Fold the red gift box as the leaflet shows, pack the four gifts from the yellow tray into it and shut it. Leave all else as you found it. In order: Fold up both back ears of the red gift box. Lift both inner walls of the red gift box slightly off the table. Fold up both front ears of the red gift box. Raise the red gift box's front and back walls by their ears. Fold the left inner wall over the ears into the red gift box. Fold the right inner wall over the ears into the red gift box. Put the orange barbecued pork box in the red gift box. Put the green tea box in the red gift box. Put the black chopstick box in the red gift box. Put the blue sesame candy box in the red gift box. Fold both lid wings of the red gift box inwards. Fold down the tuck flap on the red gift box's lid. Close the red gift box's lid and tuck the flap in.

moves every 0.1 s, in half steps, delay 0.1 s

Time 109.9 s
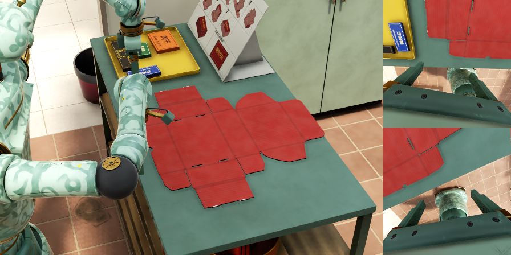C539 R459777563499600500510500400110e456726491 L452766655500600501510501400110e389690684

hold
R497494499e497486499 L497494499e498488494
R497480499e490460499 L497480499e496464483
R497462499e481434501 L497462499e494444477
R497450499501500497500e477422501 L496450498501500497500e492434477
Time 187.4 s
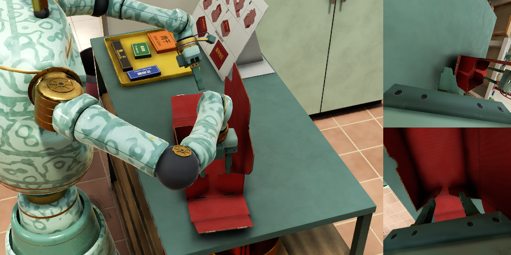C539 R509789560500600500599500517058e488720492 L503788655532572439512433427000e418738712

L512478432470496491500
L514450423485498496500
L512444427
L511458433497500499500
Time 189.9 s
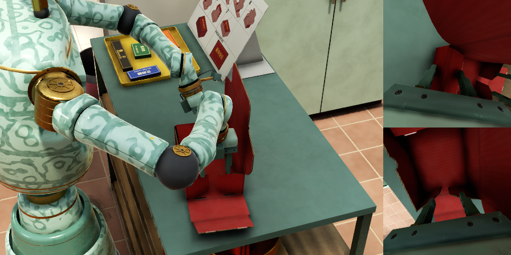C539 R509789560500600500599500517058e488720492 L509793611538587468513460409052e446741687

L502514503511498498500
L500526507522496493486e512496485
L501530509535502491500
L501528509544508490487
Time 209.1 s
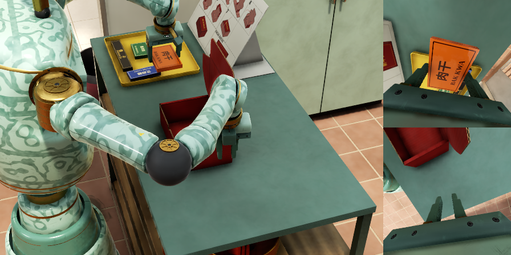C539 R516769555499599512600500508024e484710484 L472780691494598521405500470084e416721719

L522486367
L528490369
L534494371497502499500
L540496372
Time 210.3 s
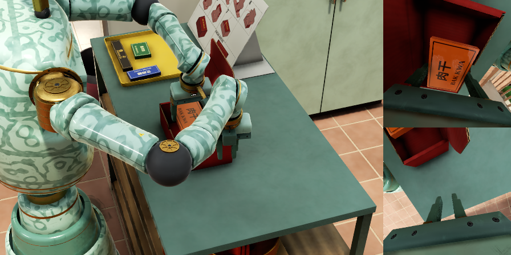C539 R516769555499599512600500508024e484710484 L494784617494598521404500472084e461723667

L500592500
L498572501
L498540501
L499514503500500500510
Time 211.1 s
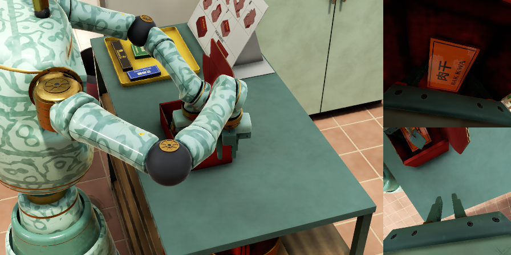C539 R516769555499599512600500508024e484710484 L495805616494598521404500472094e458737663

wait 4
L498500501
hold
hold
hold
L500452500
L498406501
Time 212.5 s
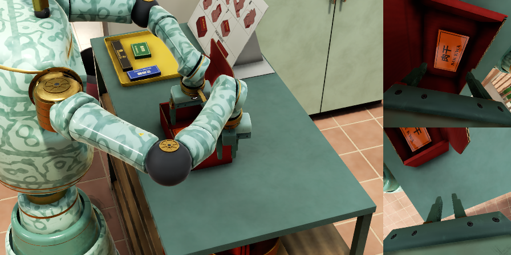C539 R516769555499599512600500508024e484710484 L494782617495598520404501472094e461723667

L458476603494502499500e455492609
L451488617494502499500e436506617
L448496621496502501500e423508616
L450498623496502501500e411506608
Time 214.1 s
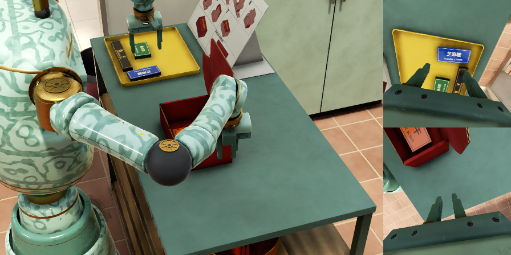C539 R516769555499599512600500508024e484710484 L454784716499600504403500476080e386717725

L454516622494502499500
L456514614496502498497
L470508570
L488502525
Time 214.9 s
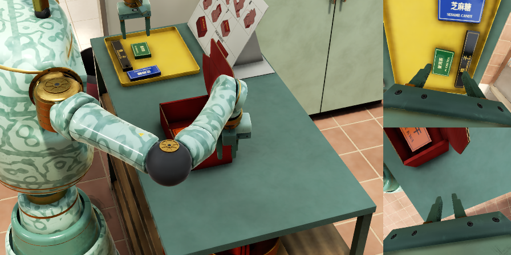C539 R516769555499599512600500508024e484710484 L444787742500600500403500477074e377714725

hold
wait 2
L501498497
hold
hold
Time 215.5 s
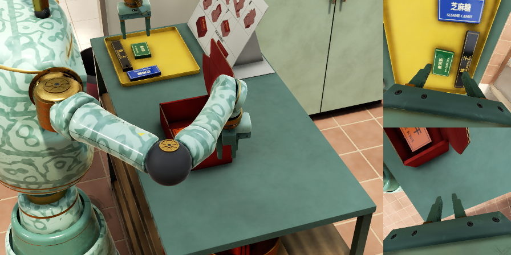C539 R516769555499599512600500508024e484710484 L445787742500600500403500477074e377714725

L500500500
hold
L503518505
L512552514500498500500
L514568517500496500500
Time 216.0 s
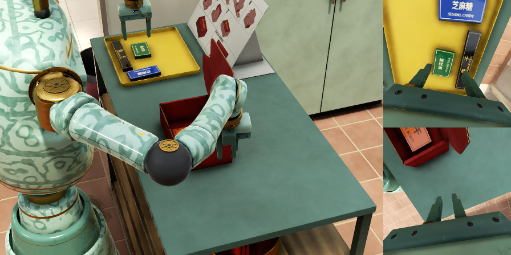C539 R516769555499599512600500508024e484710484 L445790742500600500403500477074e377714725

L509558513
L503544505
L500538500
L499528498
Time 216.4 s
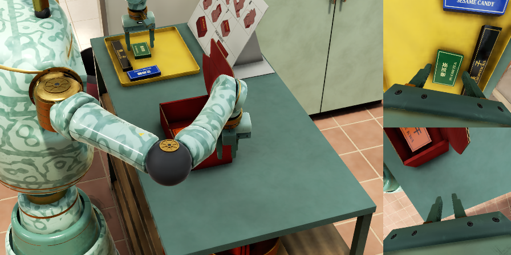C539 R516769555499599512600500508024e484710484 L447802745500600500403500476074e383720725

hold
L500502500
hold
L500500500500500500460
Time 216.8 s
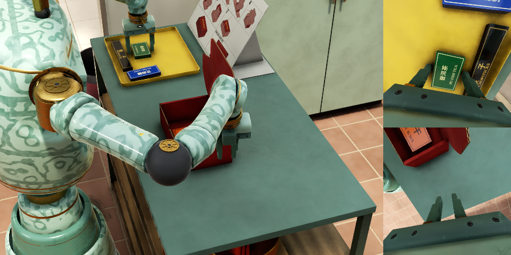C539 R516769555499599512600500508024e484710484 L447805744500600500403500476074e384721725

L500498500500500500460
L497498499500500500460
L497498499500500500490
L499494498500500500490
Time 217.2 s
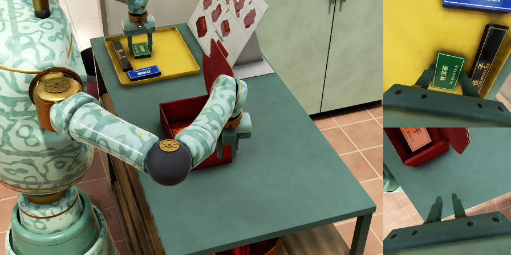C539 R516769555499599512600500508024e484710484 L447805745500600500403500476059e384721725

L499466498500500500490
L497436495
L491422487
L488428479
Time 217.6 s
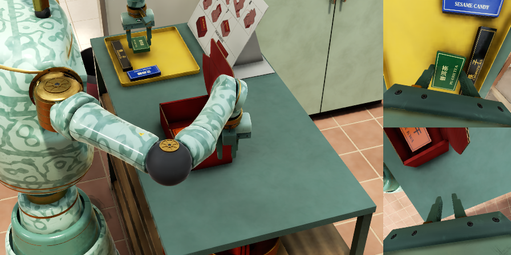C539 R516769555499599512600500508024e484710484 L447796744500600500403500476059e381718725

L490456485
L497482495
hold
hold
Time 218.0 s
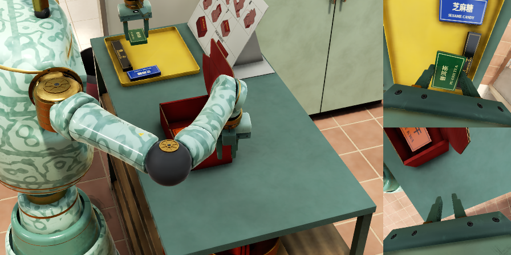C539 R516769555499599512600500508024e484710484 L445788741500600500403500475059e377714725

L519492449
L540484398
L551478375500498500500
L550478373e549516501
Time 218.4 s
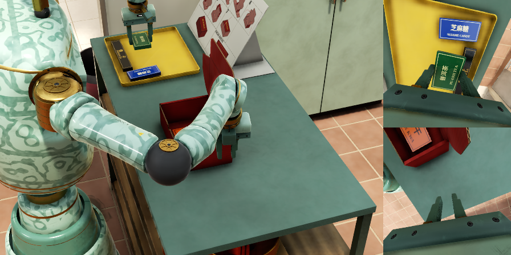C539 R516769555499599512600500508024e484710484 L451786728500600501403500475059e379715725

L549480376e562516499
L549480376e570518497
L549480376498498501500e581520492
L549480376
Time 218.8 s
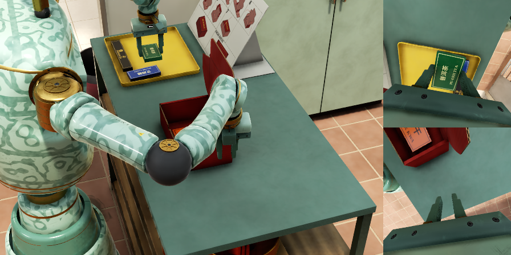C539 R516769555499599512600500508024e484710484 L461782702500600501403500474059e391719725

L549480376
L548480377
L549482379
L549486379499498498500
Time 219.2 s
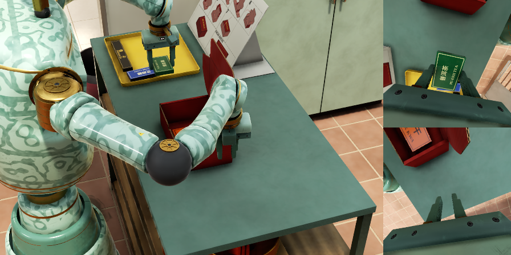C539 R516769555499599512600500508024e484710484 L472779676500600501404500474059e412723720

L548490377
L548494377
L549498376
L549502376
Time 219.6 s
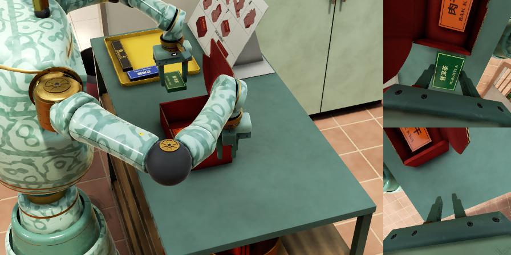C539 R516769555499599512600500508024e484710484 L482777650500600501404500473059e434723708

L549504376
L547508380497498499500
L543520395
L534540417
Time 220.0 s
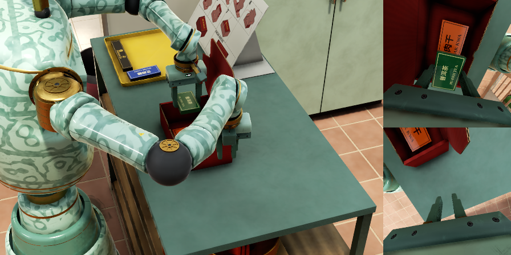C539 R516769555499599512600500508024e484710484 L493779624499600500404499472059e452724687

L519570453499500498500e507558450
L506594484
L500592500
L498572504
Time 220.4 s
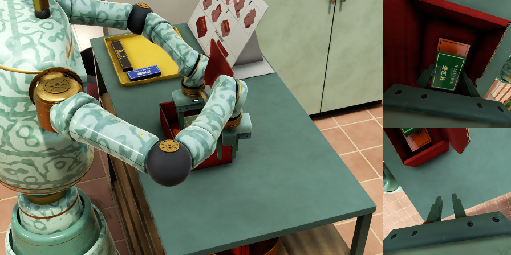C539 R516770555499599512600500508024e484710484 L496794616499600500404499472059e456733675

L498540504
L499516503499500498510
hold
L499500503500500500500
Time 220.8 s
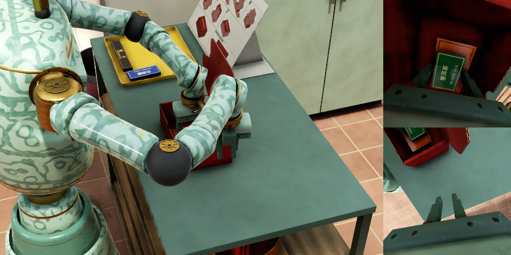C539 R516769555499599512600500508024e484710484 L496802616500600500404500472069e454740674

hold
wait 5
L497498502
hold
hold
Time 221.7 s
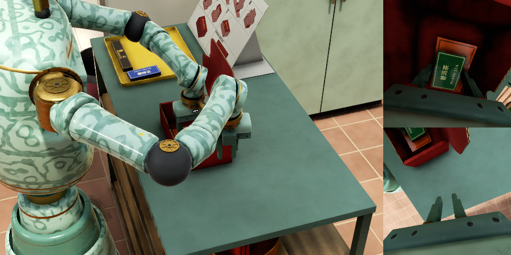C539 R516769555499599512600500508024e484710484 L496802616500600500404500472069e453740674

L499500498
L499492498
L500456500
L499414503
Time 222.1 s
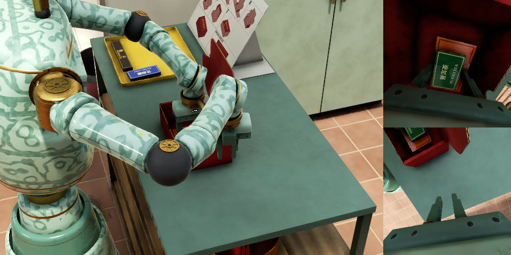C539 R516769555499599512600500508024e484710484 L496801616500600500404500472069e454739674

L496398505
L488404515
L469434547
L448464578
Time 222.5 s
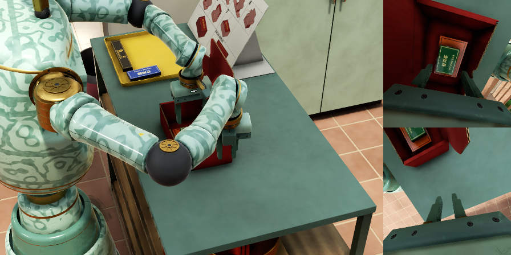C539 R516769555499599512600500508024e484710484 L495783617501600500404501472069e456727679

L434486599
L428492608
L426496609e413498597
L426496609501498502500e405500585
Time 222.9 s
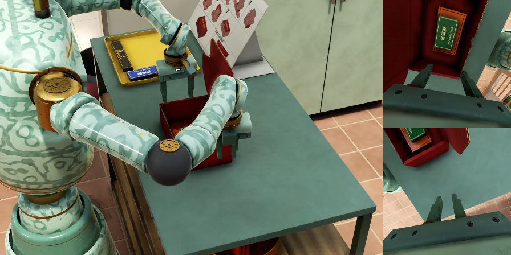C539 R516769555499599512600500508024e484710484 L483778636501600499404501472069e445723698

L429500610
L430502612
L433506612
L436510613501500502496
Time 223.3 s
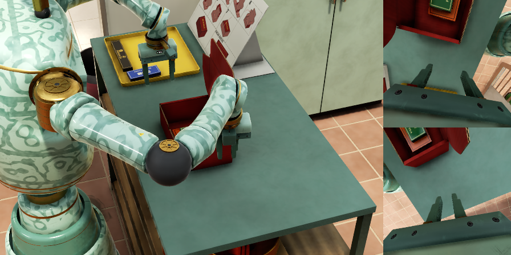C539 R516769555499599512600500508024e484710484 L468777659501600499404501471069e422723716

L437514614
L437516614501498502496
L438514613
L441514614503500501496
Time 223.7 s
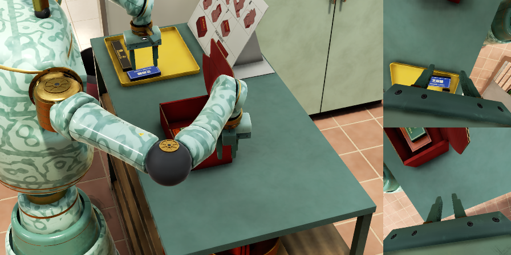C539 R516769555499599512600500508024e484710484 L455780683500600499404500471061e396719724

L441514614
L441516614502498499497
L441516614
L441514614500500500496
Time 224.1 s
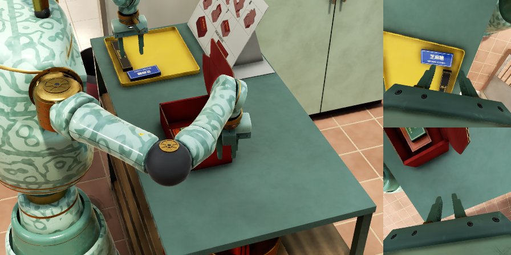C539 R516769555499599512600500508024e484710484 L443784707500600500405500470054e374712725

L440514615501500502500
L444514607503500501496
L465508567
L487502523
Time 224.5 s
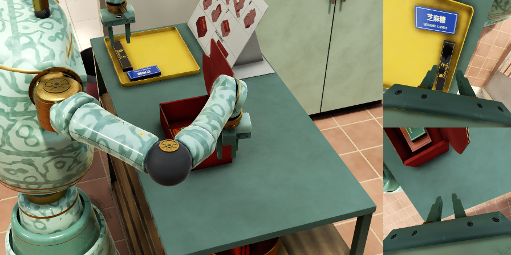C539 R516769555499599512600500508024e484710484 L430787731500600500405500470046e364706722

hold
hold
L499500498500500500500
hold
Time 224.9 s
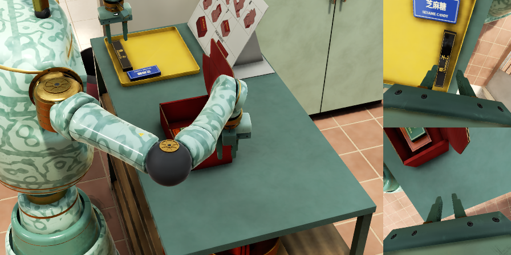C539 R516769555499599512600500508024e484710484 L429787734500600500405500470046e363705722

L501504502
L506534513
L510564522500498500500
L507566517
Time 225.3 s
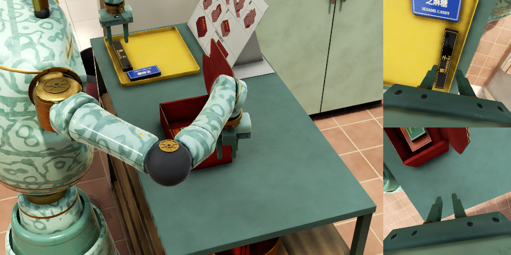C539 R516769555499599512600500508024e484710484 L429792736500600500405500470046e364706723

L503550508
L499540503
L500536500
L500520500
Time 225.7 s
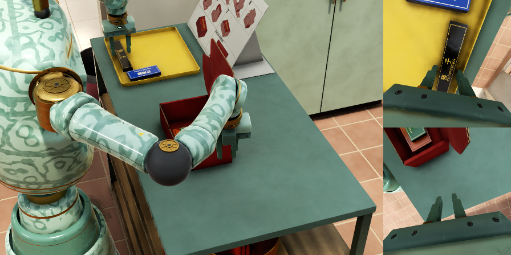C539 R516769555499599512600500508024e484710484 L430803738500600500405500469046e369711724

hold
hold
L499500498
L499500498500500500460
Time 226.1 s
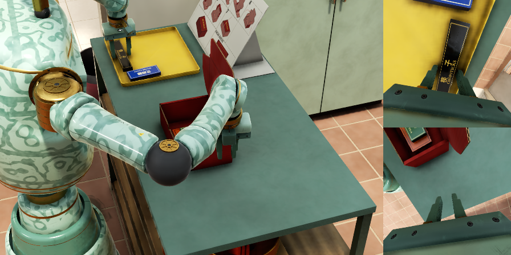C539 R516769555499599512600500508024e484710484 L430804738500600500405500469046e370712724

L500500500500500500460
L500498500500500500490
L500498500500500500490
L499482498500500500490
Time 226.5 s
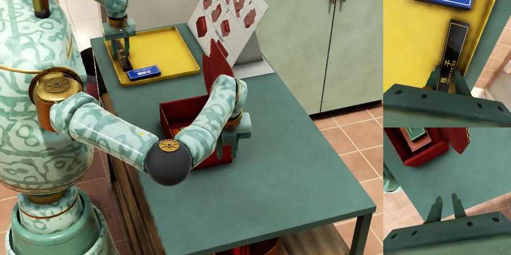C539 R516769555499599512600500508024e484710484 L430805738500600500405500469033e370712724

L497452495
L493428490
L491422482
L491440482
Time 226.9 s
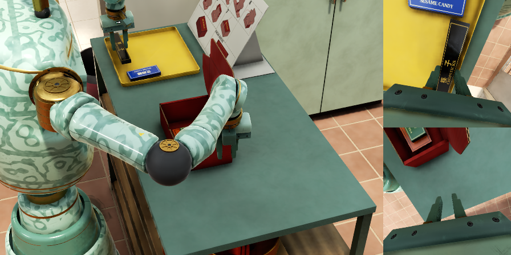C539 R516769555499599512600500508024e484710484 L429794736500600501405500469033e367708723

L493470490
hold
hold
hold
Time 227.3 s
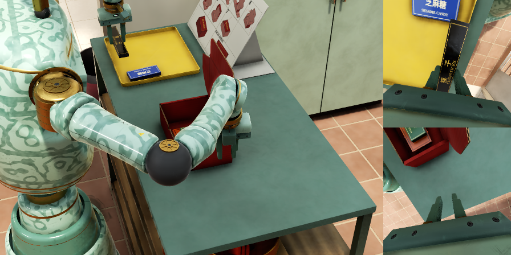C539 R516769555499599512600500508024e484710484 L428788734500600500405500469033e363705722

hold
L529490454
L557482409
L567478388
L567478388
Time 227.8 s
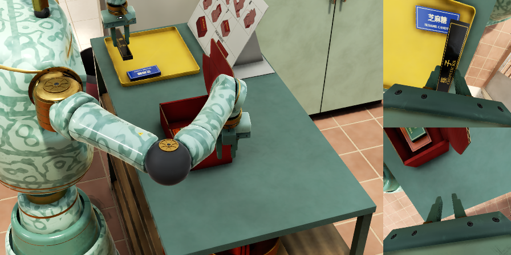C539 R516769556499599512600500508024e484710484 L434787725500600501405500469033e366707723

L567478388497502499500e571536513
L565478389
L565476389500502500500
L564480387
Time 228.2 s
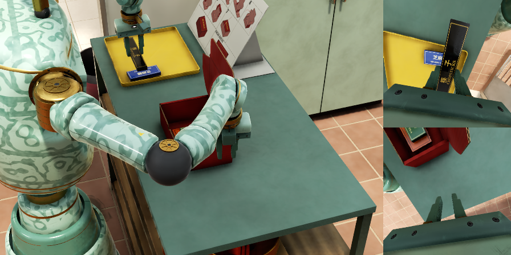C539 R516769556499599512600500508024e484710484 L449782702500600500405500470033e381715725

L567480388500502500500
L565482389
L564484387
L564488387497502499500
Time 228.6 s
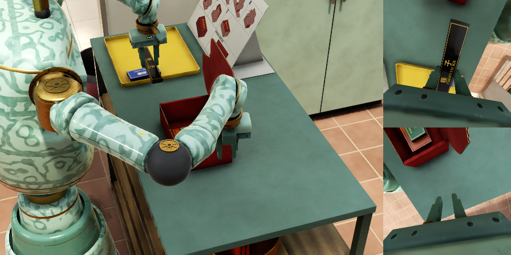C539 R516769555499599512600500508024e484710484 L463778678500600501404500471033e406722722

L562494387
L560498385
L559502384
L559502384
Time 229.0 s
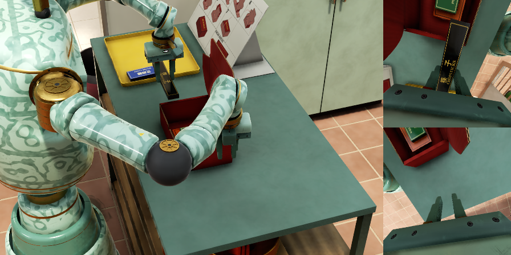C539 R516769555499599512600500508024e484710484 L476777654499600500404500472033e431724710

L562502384
L560504385
L556510393
L549524407499500498500
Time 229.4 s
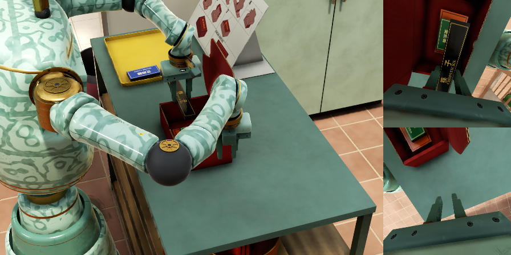C539 R516769555499599512600500508024e484710484 L489778629499600501404499472033e451724690

L530558444
L512586478
L502588499
L499570503
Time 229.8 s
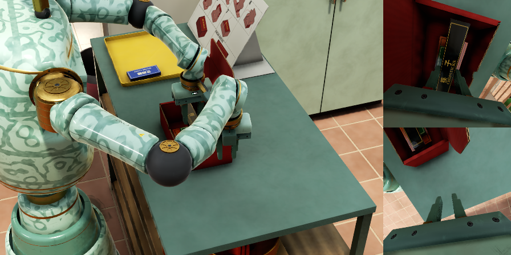C539 R517770555499599512600500508024e484710484 L496789616499600501404499472033e456731676

L498540504
L498514504499500498511
hold
hold
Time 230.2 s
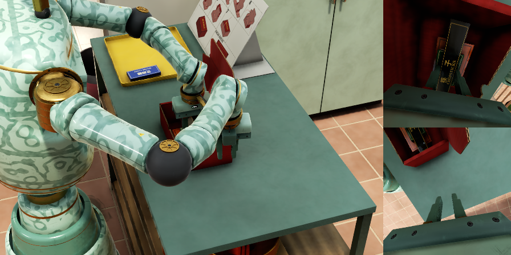C539 R516769555499599512600500508024e484710484 L496798616500600500404500472042e454737675

hold
L500500500
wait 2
L500452500
L497408502
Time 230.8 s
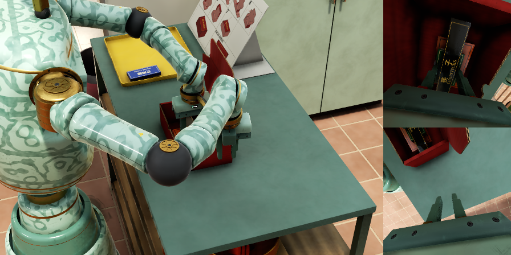C539 R516769555499599512600500508024e484710484 L496798616500600500404500472044e454737675

L489400517500506500500
L478422539501516502500e493458543
L461452574501528502500
L446480603500540500500
